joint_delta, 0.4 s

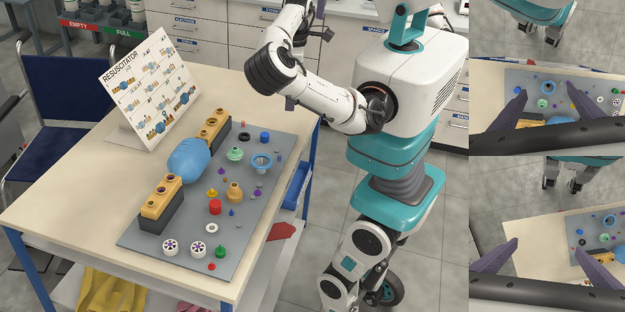R joints 141 23 -111 83 -45 98 -126, 426 -111 384, 0 0 -100, 0 100 0, 128. L joints 150 49 -113 127 -46 89 -78, 285 189 300, 0 0 -100, -54 84 0, 88. Torso joints 400. Base. Camera -293 1119 984, 50 -59 -64, -77 -64 -1

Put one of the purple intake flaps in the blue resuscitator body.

R499500499501499499501500 L403650400620289449720432 T501 B500500500
